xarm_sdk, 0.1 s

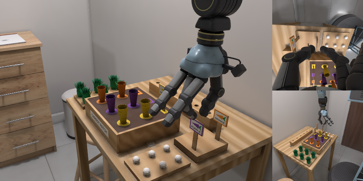R 551 1 149, -5 -1 -100, -98 -21 6, 14, tips 0 -20 176, 30 124 157, 0 18 178, -30 122 159. Camera 217 -503 472, 28 87 -42, 95 -31 0
arm.set_servo_cartesian([550.7, 0.5, 148.6, 176.8, 0.1, -77.9])
arm.set_gripper_position(77)
arm.move_thumb(0.0, -19.6, 175.7)
arm.move_index(30.3, 124.4, 157.2)
arm.move_middle(0.0, 17.6, 178.1)
arm.move_ring(-30.3, 122.1, 159.4)

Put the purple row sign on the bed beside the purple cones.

arm.set_servo_cartesian([549.9, 1.0, 125.4, 176.8, 0.1, -77.9])
arm.move_thumb(0.0, -19.4, 175.6)
arm.move_index(30.3, 123.9, 157.4)
arm.move_middle(0.0, 18.4, 178.0)
arm.move_ring(-30.3, 125.7, 155.8)
